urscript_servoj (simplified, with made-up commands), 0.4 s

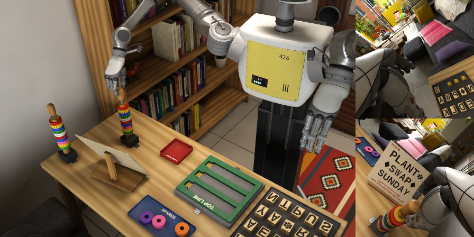R joints 77 134 -111 111 -46 29 131, 366 -594 1109, 0 0 -100, 98 17 0, 22, tips 14 24 134, 17 78 136, 7 47 80, -11 44 71. L joints 76 78 -28 118 -94 102 -125, 500 247 1339, 0 0 -100, -100 0 0, 104, tips 9 10 133, 25 -112 135, 6 -113 135, -11 -113 131. Torso joints 812. Base. Camera 1267 375 1990, -62 -46 -63, -55 83 -7
right: servoj([1.3495, 2.3473, -1.9401, 1.9450, -0.7994, 0.5128, 2.2945])
right: rq_move(200)
right: set_thumb([0.014, 0.024, 0.134])
right: set_index([0.017, 0.078, 0.136])
right: set_middle([0.007, 0.047, 0.080])
right: set_ring([-0.011, 0.044, 0.071])
left: servoj([1.3237, 1.3680, -0.4836, 2.0614, -1.6488, 1.7819, -2.1851])
left: rq_move(0)
left: set_thumb([0.009, 0.010, 0.133])
left: set_index([0.025, -0.112, 0.135])
left: set_middle([0.006, -0.113, 0.135])
left: set_ring([-0.011, -0.113, 0.131])
set_torso([0.812])
set_base([0.000, 0.000, 0.0000])

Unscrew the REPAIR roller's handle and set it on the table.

right: servoj([1.3695, 2.3448, -1.9547, 1.9338, -0.7807, 0.5373, 2.2481])
right: rq_move(225)
right: set_thumb([0.016, 0.030, 0.134])
right: set_index([0.017, 0.069, 0.136])
set_base([0.000, 0.000, 0.0002])
